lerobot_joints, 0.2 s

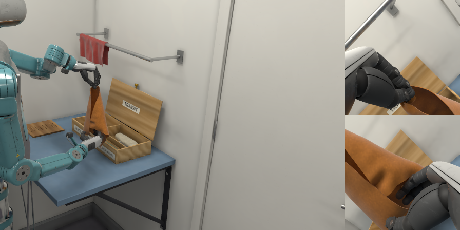R joints 4 -2 -31 78 128 -18 -40, 428 105 968, 14 99 3, 99 -14 0, 34, tips 15 23 124, 21 71 125, 4 71 126. L joints 62 33 -59 137 16 -109 69, 455 124 1184, 38 2 -92, -92 -4 -38, 0, tips 12 -45 123, 21 -43 122, 5 -53 126. Torso joints 424. Base. Camera -52 -1382 1675, 49 80 -36, 87 -49 9
{"right_j1.pos": 3.8, "right_j2.pos": -2.5, "right_j3.pos": -31.0, "right_j4.pos": 77.9, "right_j5.pos": 128.3, "right_j6.pos": -17.6, "right_j7.pos": -40.0, "right_grip.pos": 35, "right_thumb_x.pos": 14.9, "right_thumb_y.pos": 22.6, "right_thumb_z.pos": 124.3, "right_index_x.pos": 21.2, "right_index_y.pos": 71.2, "right_index_z.pos": 125.5, "right_middle_x.pos": 4.0, "right_middle_y.pos": 71.4, "right_middle_z.pos": 125.7, "left_j1.pos": 62.3, "left_j2.pos": 32.6, "left_j3.pos": -58.7, "left_j4.pos": 136.7, "left_j5.pos": 16.1, "left_j6.pos": -109.4, "left_j7.pos": 69.0, "left_grip.pos": 0, "left_thumb_x.pos": 11.8, "left_thumb_y.pos": -45.1, "left_thumb_z.pos": 123.2, "left_index_x.pos": 20.5, "left_index_y.pos": -42.7, "left_index_z.pos": 122.3, "left_middle_x.pos": 4.7, "left_middle_y.pos": -53.2, "left_middle_z.pos": 126.0, "t1.pos": 424.0, "forward.pos": 0.0, "left.pos": 0.0, "turn_left.pos": 0.0}

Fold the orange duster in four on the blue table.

{"right_j1.pos": 4.2, "right_j2.pos": -1.8, "right_j3.pos": -32.3, "right_j4.pos": 77.9, "right_j5.pos": 131.6, "right_j6.pos": -16.8, "right_j7.pos": -42.4, "right_grip.pos": 26, "right_thumb_x.pos": 14.9, "right_thumb_y.pos": 27.6, "right_thumb_z.pos": 124.3, "right_index_x.pos": 21.2, "right_index_y.pos": 66.2, "right_index_z.pos": 125.5, "right_middle_x.pos": 4.0, "right_middle_y.pos": 65.4, "right_middle_z.pos": 125.7, "left_j1.pos": 62.3, "left_j2.pos": 32.6, "left_j3.pos": -58.7, "left_j4.pos": 136.7, "left_j5.pos": 16.0, "left_j6.pos": -109.4, "left_j7.pos": 69.0, "left_grip.pos": 0, "left_thumb_x.pos": 19.8, "left_thumb_y.pos": -79.1, "left_thumb_z.pos": 103.2, "left_index_x.pos": 18.4, "left_index_y.pos": -26.3, "left_index_z.pos": 112.2, "left_middle_x.pos": 5.0, "left_middle_y.pos": -38.6, "left_middle_z.pos": 118.1, "t1.pos": 424.2, "forward.pos": 0.0, "left.pos": 0.0, "turn_left.pos": 0.0}
